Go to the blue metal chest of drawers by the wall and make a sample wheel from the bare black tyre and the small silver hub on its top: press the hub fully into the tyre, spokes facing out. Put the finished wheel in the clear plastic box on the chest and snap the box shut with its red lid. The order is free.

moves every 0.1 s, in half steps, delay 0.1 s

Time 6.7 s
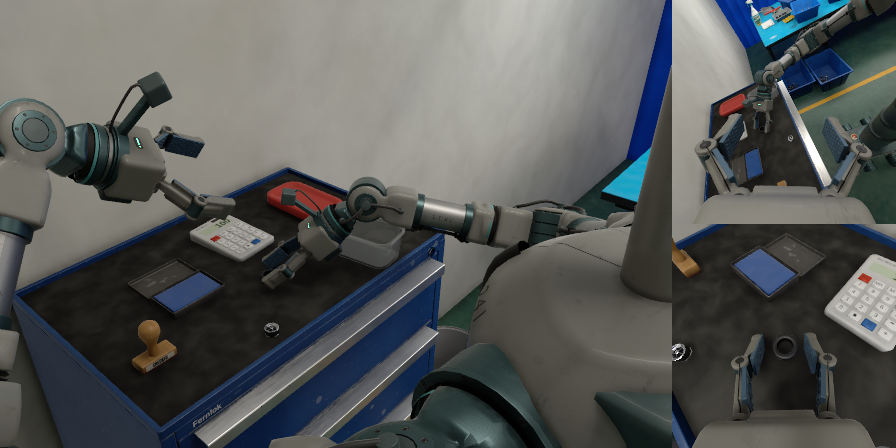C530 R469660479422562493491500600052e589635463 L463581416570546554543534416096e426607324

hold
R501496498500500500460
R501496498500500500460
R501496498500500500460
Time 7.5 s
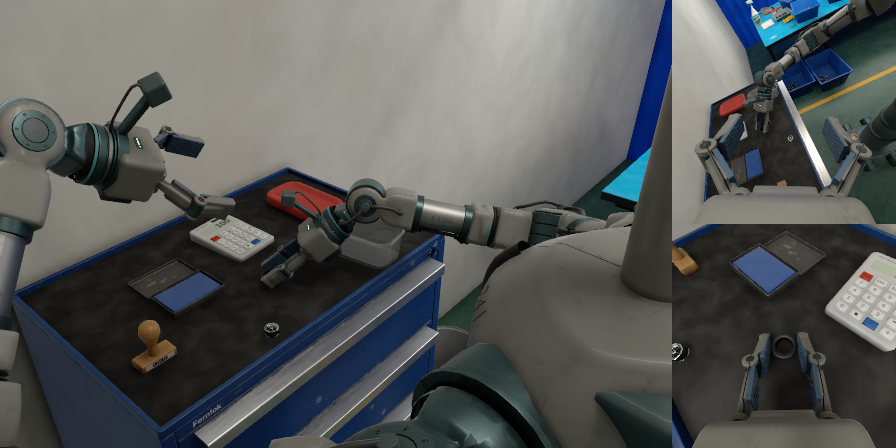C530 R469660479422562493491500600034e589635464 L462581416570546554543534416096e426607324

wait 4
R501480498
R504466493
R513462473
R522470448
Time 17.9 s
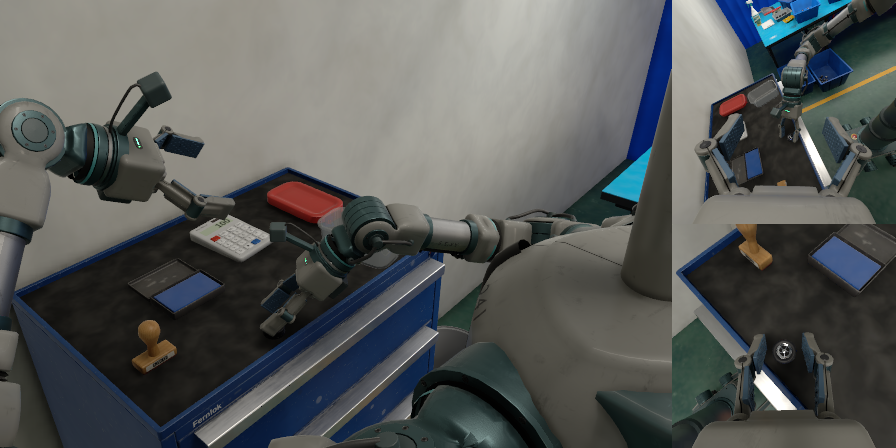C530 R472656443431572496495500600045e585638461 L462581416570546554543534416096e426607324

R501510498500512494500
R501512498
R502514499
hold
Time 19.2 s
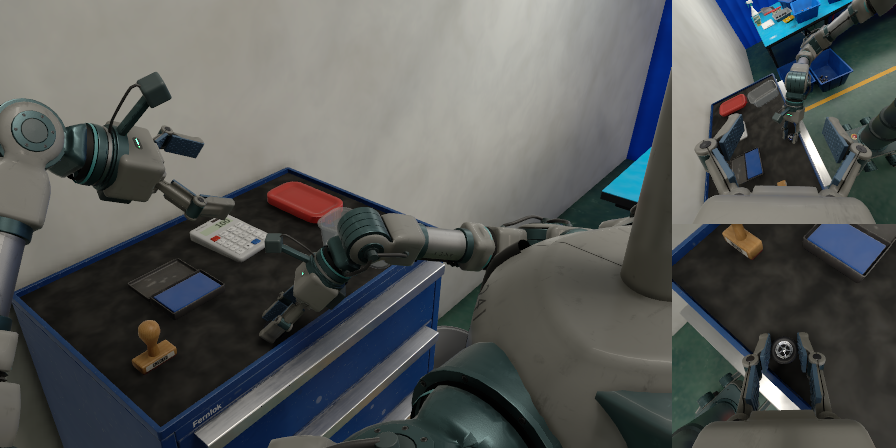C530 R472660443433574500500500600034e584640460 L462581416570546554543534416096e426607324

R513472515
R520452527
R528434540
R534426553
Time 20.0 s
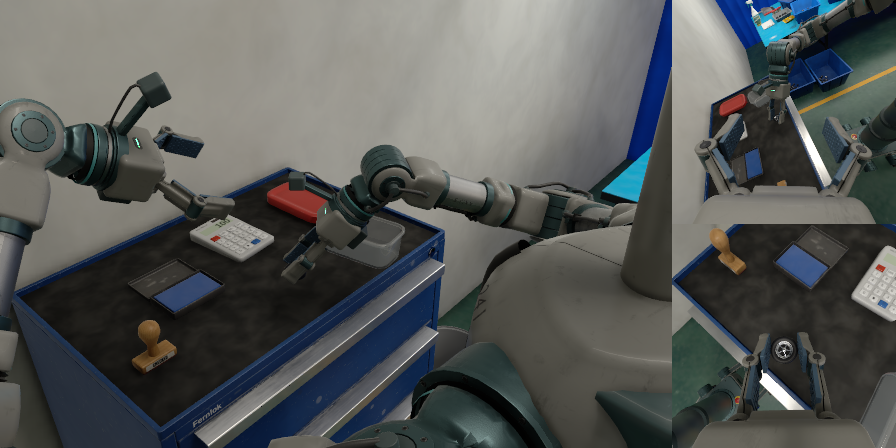C530 R483639460434575498496499600034e594626468 L462581416570546554543534416096e426607324

R533486549504464493500
R533492551504464493500
R535498550504464493500
R536500552506464492500
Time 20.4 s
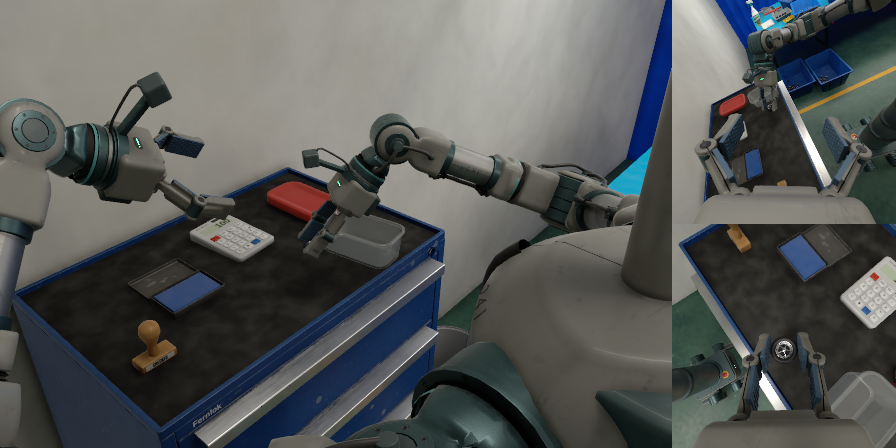C530 R489637471441579483470498595034e597621470 L462581416570546554543534416096e426607324

R536500554506466492500
R536500552506466492500
R536500552506464492500
R538500552505464490500
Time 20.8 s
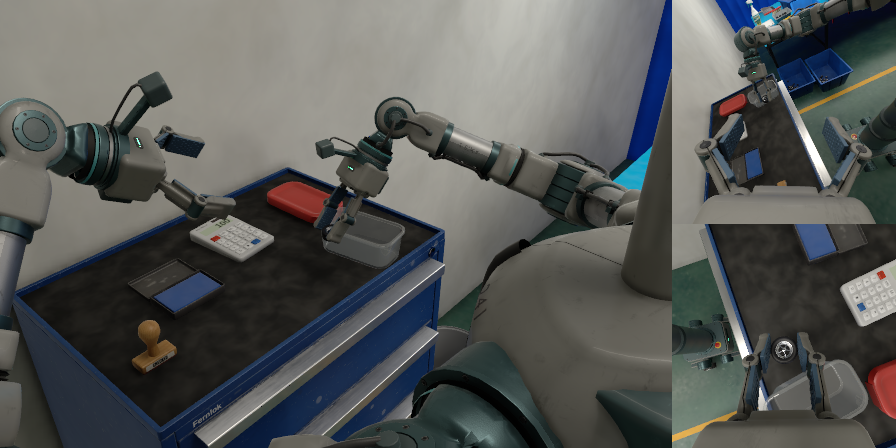C530 R496638481450582473449497586034e596618471 L463581416570546554543534416096e426607324

R538500552505464490500
R533500551506466492500
R533498549506468492500
R528498538506474492500
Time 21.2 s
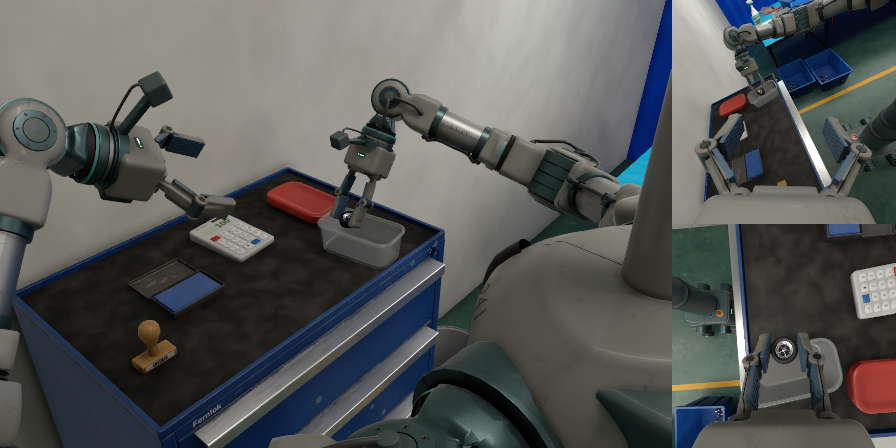C530 R505638495465586463426499567034e588611473 L463581416570546554543534416096e426607324

R520498526505480494500
R512498513503488497500
R506498505
hold
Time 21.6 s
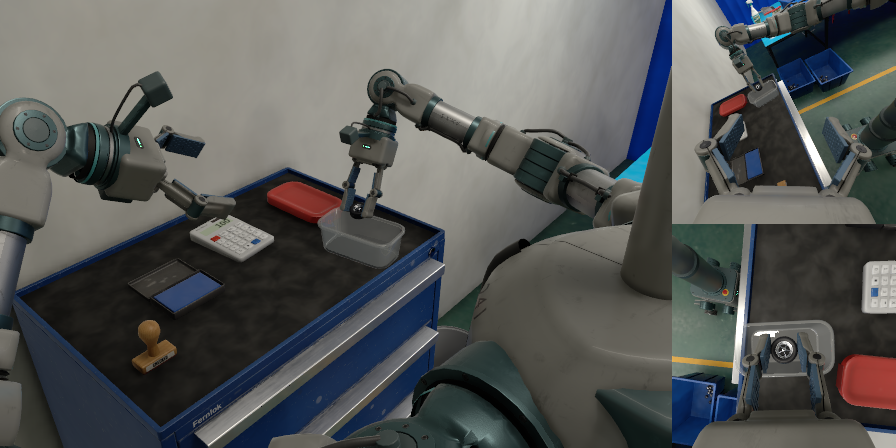C530 R508639500473588461418500557034e585609473 L463581416570546554543534416096e426607324

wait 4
R501498496
hold
hold
hold
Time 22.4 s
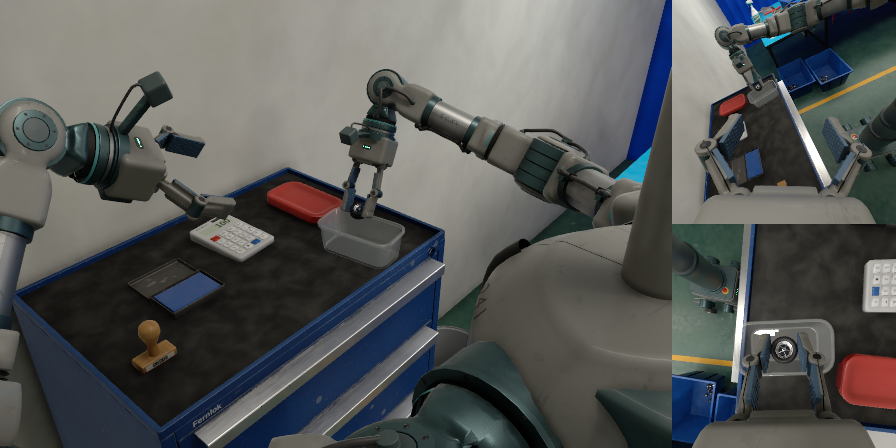C530 R508639500473588461418500557034e585609473 L463581416570546554543534416096e426607324

R501516496
R500536492
R500552492
R501558496
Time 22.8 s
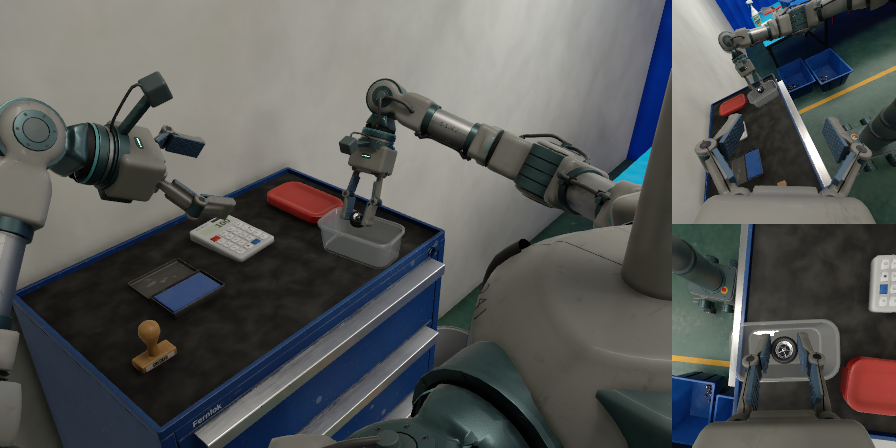C530 R508646499473588461418500557034e586612472 L463581416570546554543534416096e426607324

R501554496
R501544496
R501532498
R501522498502502499510
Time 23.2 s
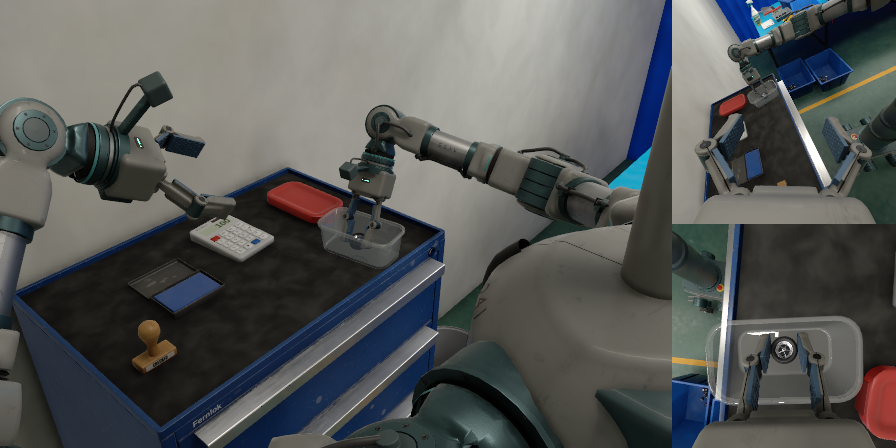C530 R508657499473588461418500557034e586616471 L463581416570546554543534416096e426607324

R501512498
R501504498500500500500
hold
hold
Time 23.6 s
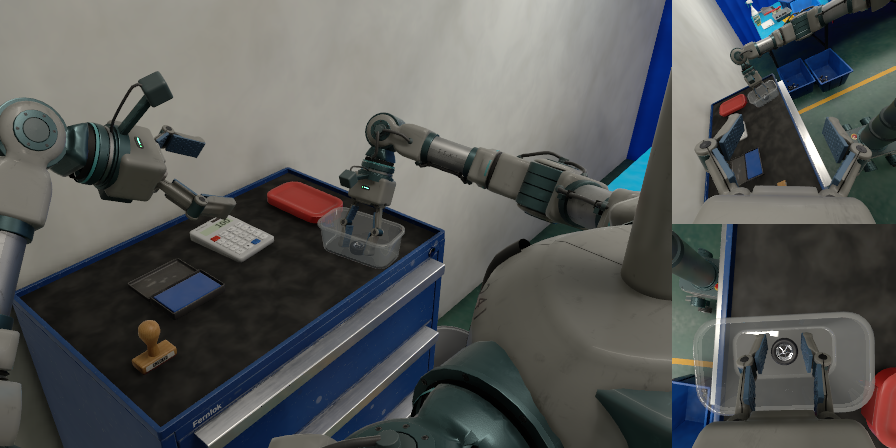C530 R508659499473588461418500557044e586617471 L463581416570546554543534416096e426607324

hold
R501476496
R501452496
R501428498
R500414500
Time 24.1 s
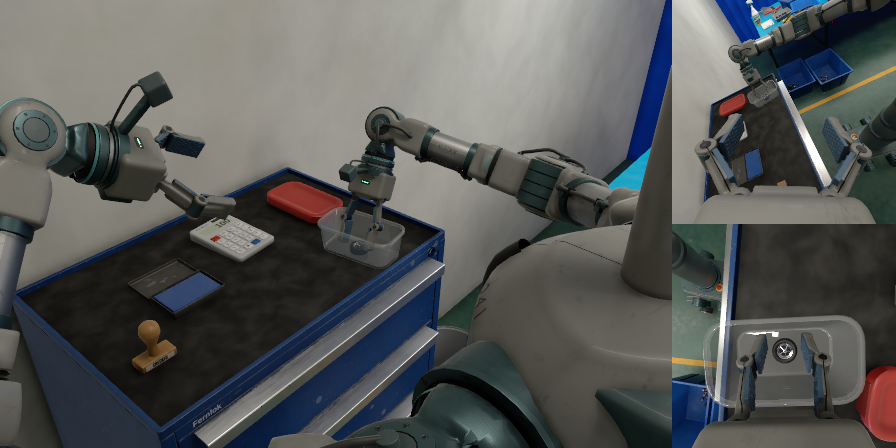C530 R508653499473588462418500557044e586614472 L463581416570546554543534416096e426607324

R496418507501508502500
R492434517500516506500
R491458526498526509500
R490478530499532511500
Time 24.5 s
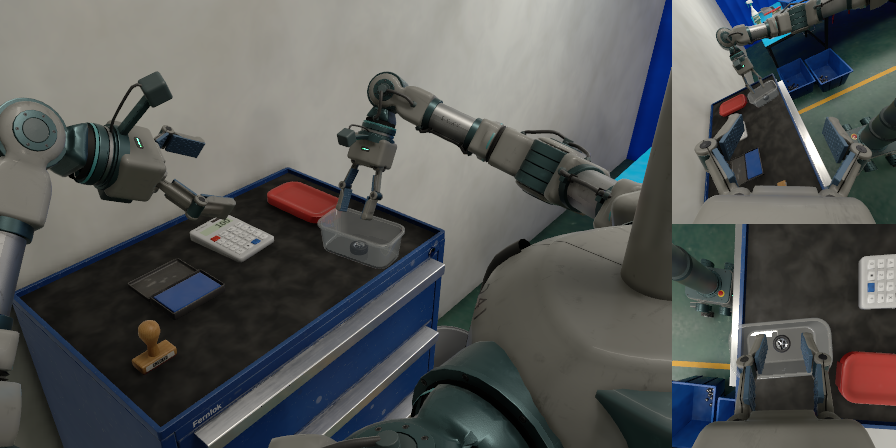C530 R507637502468587464423498564044e586608473 L463581416570546554543534416096e426607324

R489490532499534511500
R487492533499536511500
R487492535499536511500
R487490535499536513500
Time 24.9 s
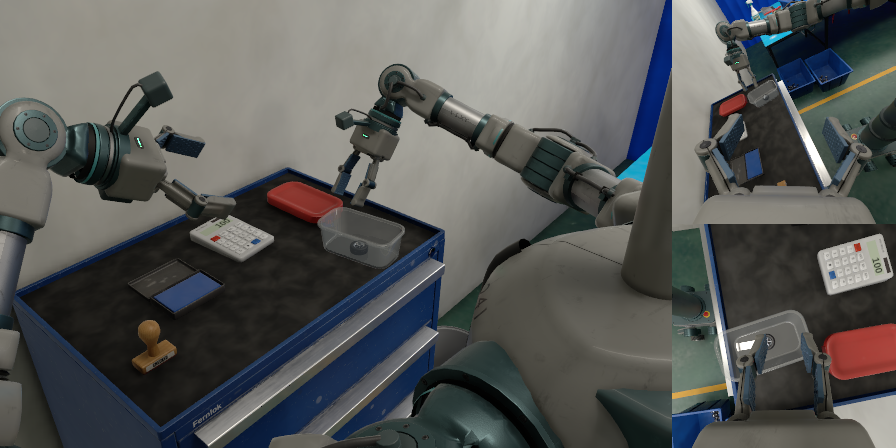C530 R504635510453584473443494582044e589609473 L463581416570546554543534416096e426607324

R485492535499536513500
R487494535499534513500
R487494535499534513500
R487494535501536510500
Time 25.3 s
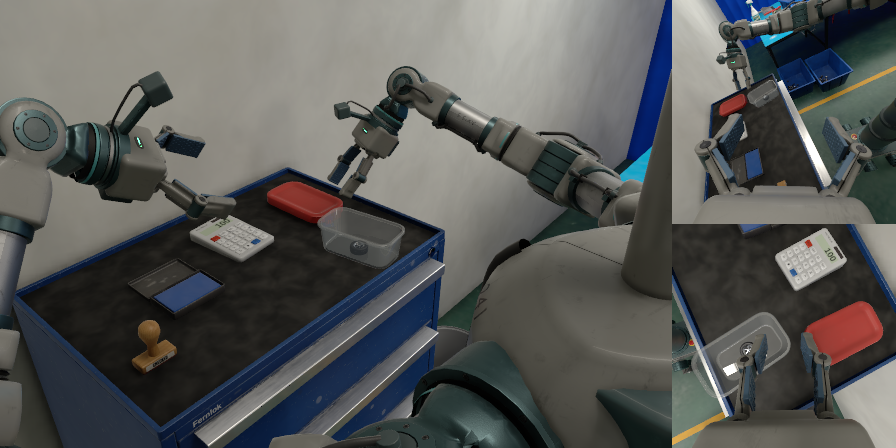C530 R501634517442580485463491593044e591610473 L463581416570546554543534416096e426607324

R487496535501536510500
R487498535499534511500
R487502535499534513500
R487502535499536513497
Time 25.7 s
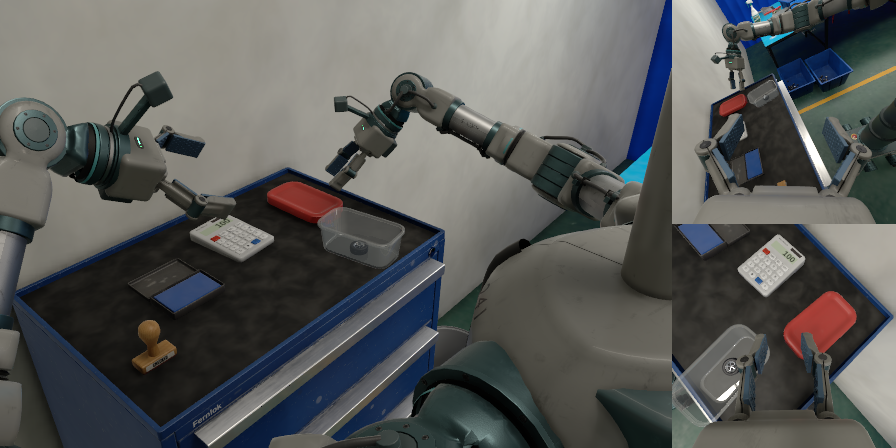C530 R498634525434575501489489599044e593612473 L463581416570546554543534416096e426607324

R487502535499536511500
R487504535501536510495
R487508535501536510500
R487508535499534513500
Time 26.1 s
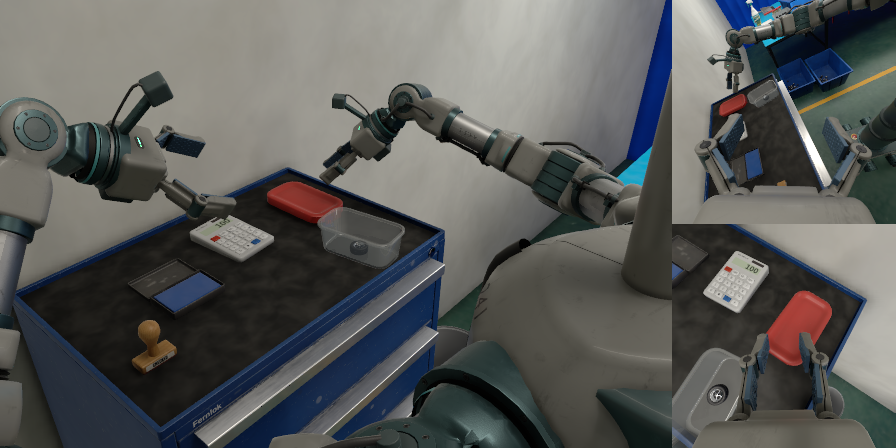C530 R495636534430569519517490598039e593614472 L463581416570546554543534416096e426607324

R489508534499534513500
R489508534501536510497
R489508534501536510500
R489508534499536511500
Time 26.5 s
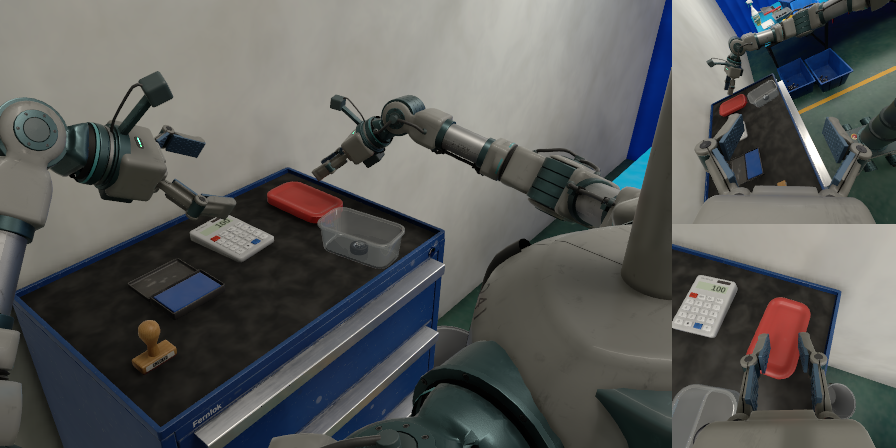C530 R492639543432563538545494589036e590617471 L463581416570546554543534416096e426607324

R491510534499534511500
R490508530500530508500
R493506521500524506500
R495500512501516504497
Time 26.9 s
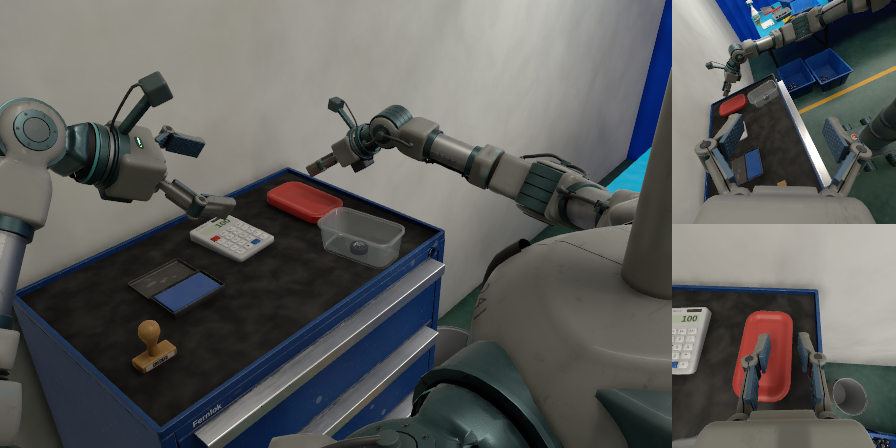C530 R490641550438559552563498578036e585618471 L463581416570546554543534416096e426607324

R499498504501508502497
hold
hold
hold
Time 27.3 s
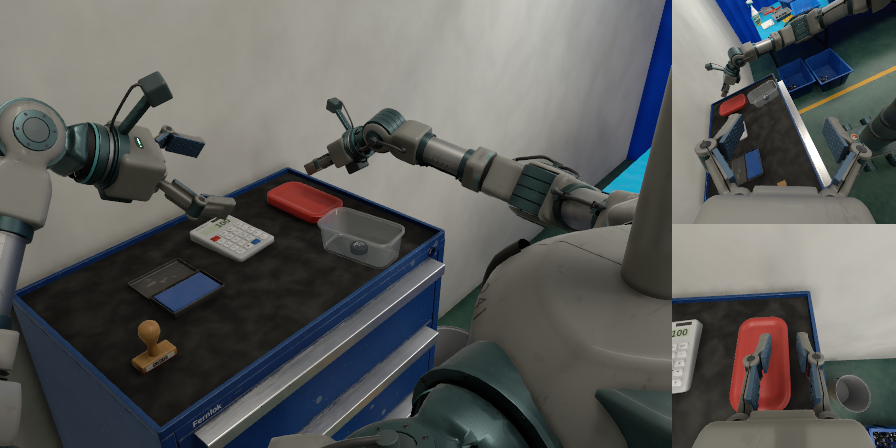C530 R489642552440557556569500573033e583618470 L463581416570546554543534416096e426607324

hold
R502510499
R500526500500498500500
R500540500
R500544500500498500497
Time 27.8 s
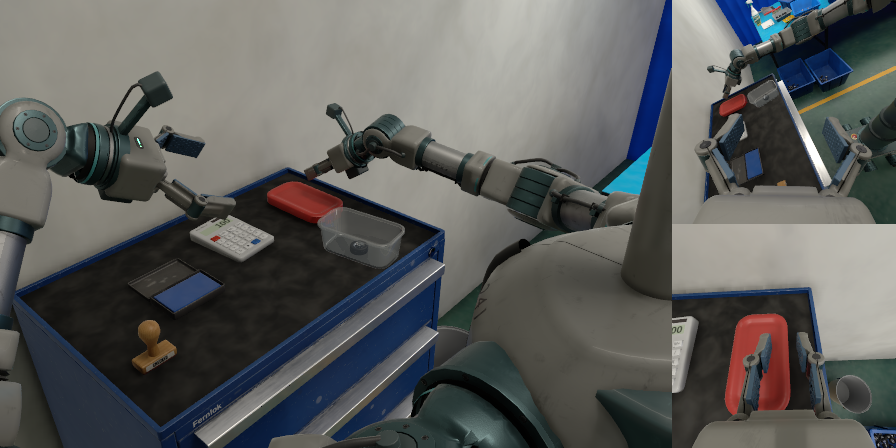C530 R489647553440558555568500573033e582620469 L463581416570546554543534416096e426607324

R502538499
R501526498
R501516496
R501510496
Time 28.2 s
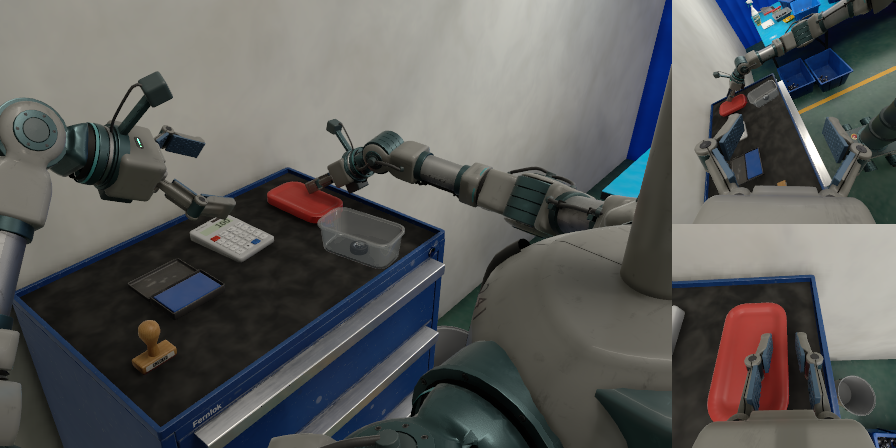C530 R489654553440558555567500574030e581622468 L463581416570546554543534416096e426607324

hold
R503504497500500500500
hold
R501504498499500498470
